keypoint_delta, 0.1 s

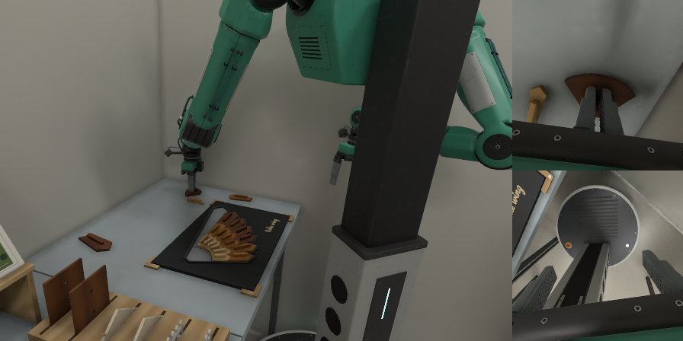R 322 382 996, -13 99 -8, 86 16 48, 110. L -223 538 1221, 0 100 -1, 16 1 99, 7. Base. Camera 561, 2 34 94, 100 -7 0

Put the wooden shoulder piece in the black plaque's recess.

R500500500 L500496500499500493501500507 B500500500
